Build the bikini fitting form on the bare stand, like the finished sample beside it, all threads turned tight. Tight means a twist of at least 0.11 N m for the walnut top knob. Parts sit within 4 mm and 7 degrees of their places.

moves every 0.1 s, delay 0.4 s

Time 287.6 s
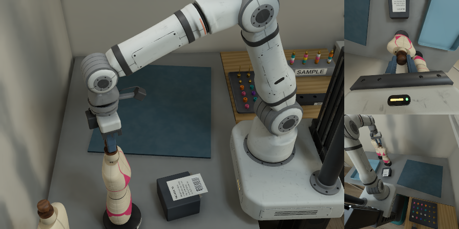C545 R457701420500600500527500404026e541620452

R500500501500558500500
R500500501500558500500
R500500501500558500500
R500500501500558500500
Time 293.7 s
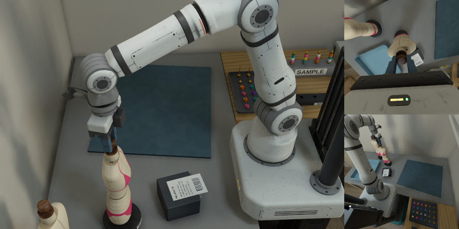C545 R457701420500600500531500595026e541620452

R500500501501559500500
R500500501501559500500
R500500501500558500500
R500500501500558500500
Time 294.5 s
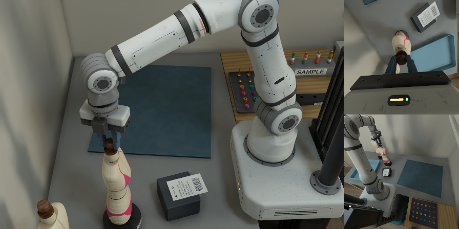C545 R457701420500600500593500463026e541620452

R501500501500558499500
R501500501500558500500
R501500501500558500500
R500500501500558499500
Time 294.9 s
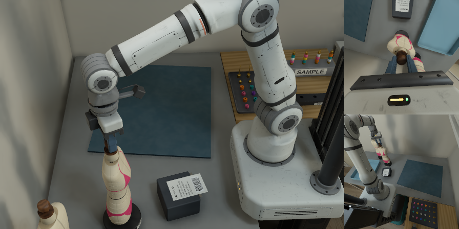C545 R457701420500600500536500407026e541620452

R500500501500558499500
R500500501500558500500
R500500501501558500500
R500500501501558500500
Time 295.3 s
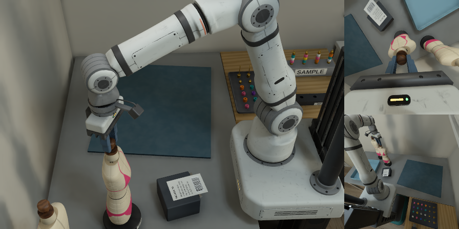C545 R457701420500600500457500410026e542620452

R500500501500558500500
R500500501500558500500
R500500500500558500500
R500500500500558500500
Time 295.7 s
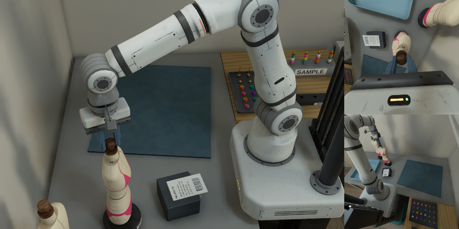C545 R457701420500600500405500470026e541620452

R500500501500554500500
R500500501500535500500
R500500501500515500500
hold
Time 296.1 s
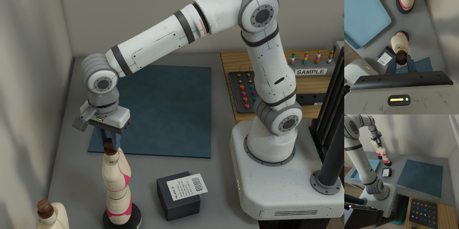C545 R457701420500600500413500549026e541620452

hold
R500500501500499500510
R500500501500499500509
hold
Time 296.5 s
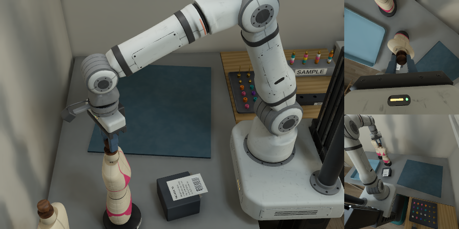C545 R457701420499600500441500581026e541620452

hold
R500499500500496500500
R500499499500477500500
R500500499500456500500
R501500500500445500500
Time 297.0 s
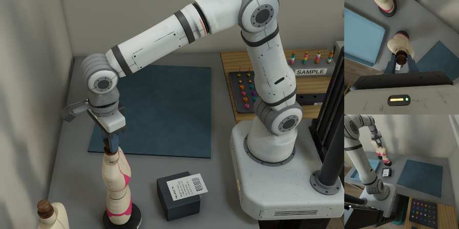C545 R457701420500600500440500580035e541620452

R501500500500442500500
R500499500500442500500
R500500500500442500500
R500500500500442500500
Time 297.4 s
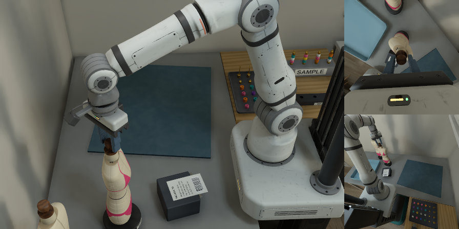C545 R457701420500600500419500559035e541620452

R500500500500442500500
R500500500500442500500
R500500500500442500500
R500500500500442500500
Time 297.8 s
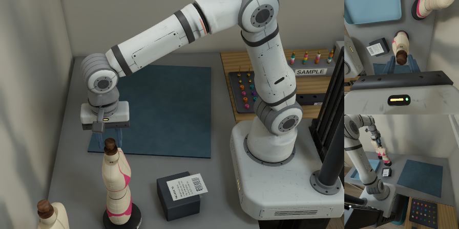C545 R457701420500600500402500481035e541620452

R500499500500442500500
R500500500500442500500
R500500500500442500500
R501500500500442500500
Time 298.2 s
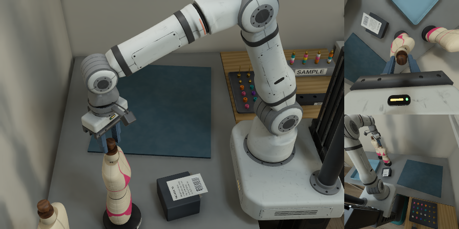C545 R457701420500600500447500415035e541620452

R501500500500442500500
R500500500500442500500
R500500500500442500500
R500499500500442500500
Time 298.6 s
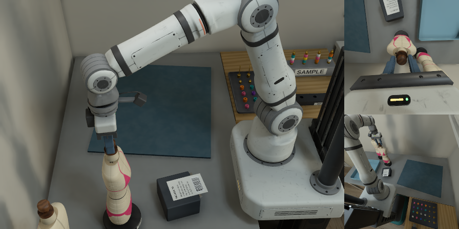C545 R457701420500600500525500403035e541620452

R500499500500442501500
R500499500500442501500
R500500500500442500500
R500500500500442500500
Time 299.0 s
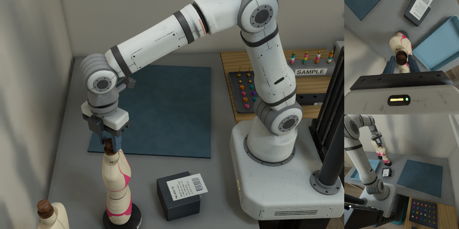C545 R457701420500600500588500452035e541620452

R500500500500442500500
R501500500500442500500
R500500500500442500500
R500500500500442500500
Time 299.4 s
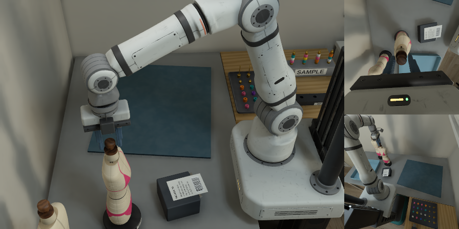C545 R457701420500600500595500532035e541620452

R500500500500446500500
R501500500500465500500
R500500500500485500500
hold
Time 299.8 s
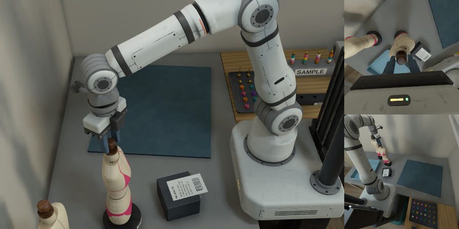C545 R457701420500600500542500591035e541620452

R500499500500500500480
hold
hold
hold
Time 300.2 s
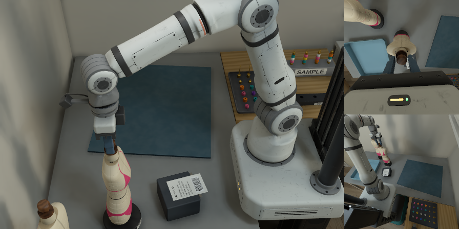C545 R457701420500600500491500600035e541620452

R500500500
hold
hold
hold
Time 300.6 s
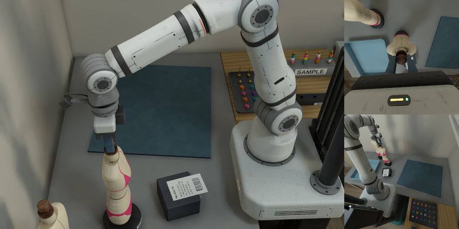C545 R457701420500600500491500600027e541620452

R500500500500523500500
R500500500500546500500
R500500500500557500500
R500500500500557500500
R500500500500558500500
R500500500500558500500
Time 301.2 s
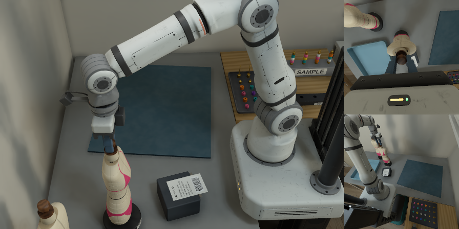C545 R457701420500600500511500599026e541620452

R500500500500558500500
R500500500500558500500
R500500500500558500500
R500500500500558500500
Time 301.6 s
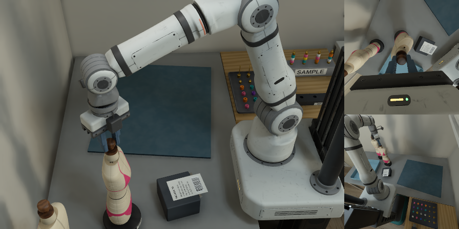C545 R457701420500600500580500560026e541620452

R501500500500558500500
R501500500500558500500
R501500500500558499500
R501500500500558499500
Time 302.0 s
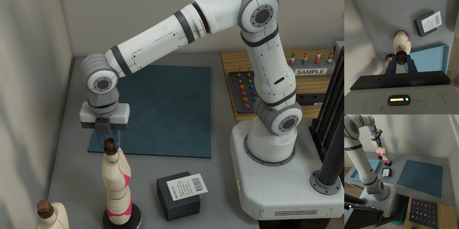C545 R457701420500600500599500483026e541620452

R501500500500558500500
R501500500500558500500
R501500500500558499500
R501500500500558499500
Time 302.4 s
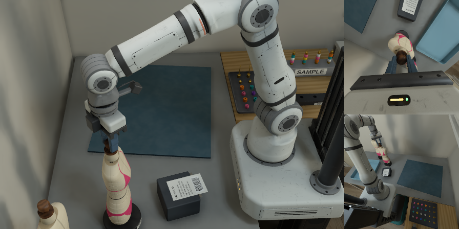C545 R457701420500600500555500417026e541620452

R501500500500558500500
R501500500500559500500
R501500500500558500500
R501500500500558500500
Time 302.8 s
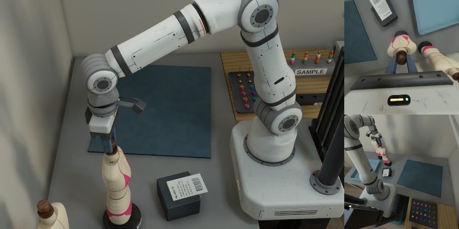C545 R457701420500600500477500403026e541620452

R501500500500558500500
R501500500500558500500
R501500500500558500500
R500500500500558500500
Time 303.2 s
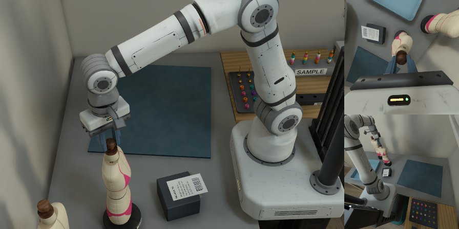C545 R457701420500600500413500450026e541620452

R500500500500558500500
R500500500500555500500
R500500500500536500500
hold
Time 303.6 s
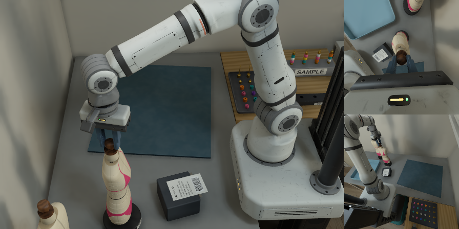C545 R457701420500600500404500530026e541620452

R500500500500502500500
hold
R500500500500500500510
R500500500500500500509
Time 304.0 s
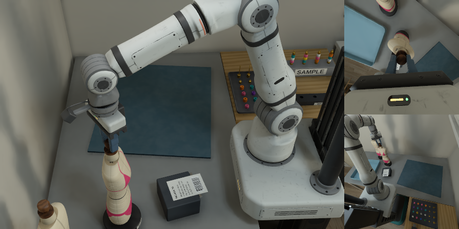C545 R457702420500600500440500580026e541620452

hold
hold
R500500500500496500500
R500500500500478500500
R500500500500459500500
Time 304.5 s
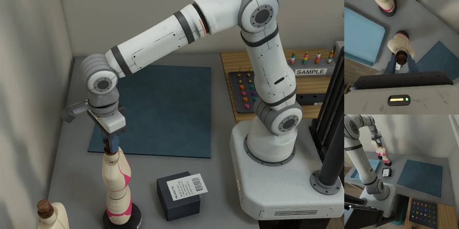C545 R457702420500600500440500580035e541620452

R500500500500447500500
R501499500500445500500
R500499500500444500500
R500500500500444500500
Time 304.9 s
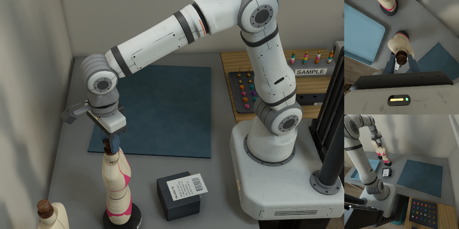C545 R457702420500600500431500572035e541620452

R500500500500444500500
R500500500500445500500
R500499500500445500500
R500500500500445500500
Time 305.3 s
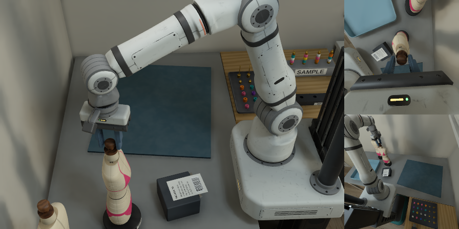C545 R457701420500600500400500505035e541620452

R500500500500444500500
R501500500500444500500
R500500500500444500500
R500500500500445500500
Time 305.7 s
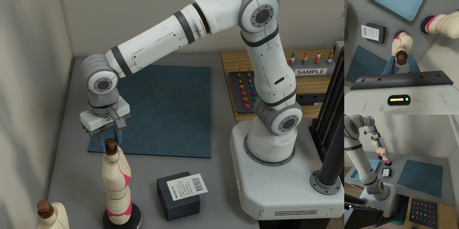C545 R457701420500600500426500433035e541620452

R500500500500445500500
R500500500500445500500
R500499500500444500500
R500500500500444500500
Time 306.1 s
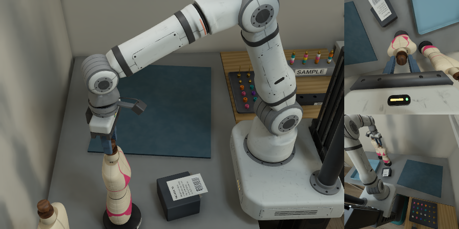C545 R457702420499600500495500400035e541620452

R500500500500444500500
R500500500500448500500
R500499500500466500500
hold
